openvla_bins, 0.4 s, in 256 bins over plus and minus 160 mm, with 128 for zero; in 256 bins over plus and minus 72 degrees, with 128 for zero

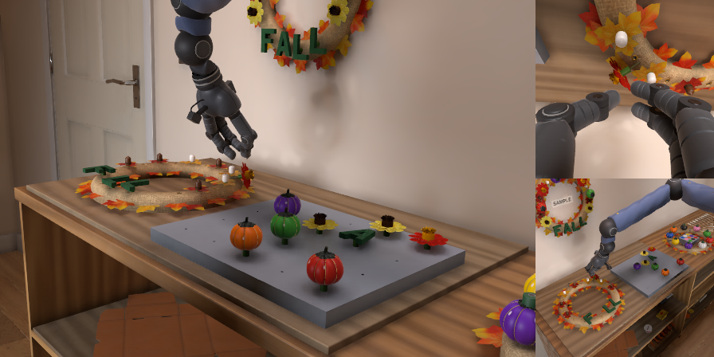R -64 -67 1315, 32 75 58, -71 -22 67, 13, tips 0 -17 175, 15 16 177, -15 20 177. Camera 372, 3 -97 -24

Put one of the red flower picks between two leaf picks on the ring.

129 127 131 124 125 129 30 128 128 128 128 128 128 128 128 128
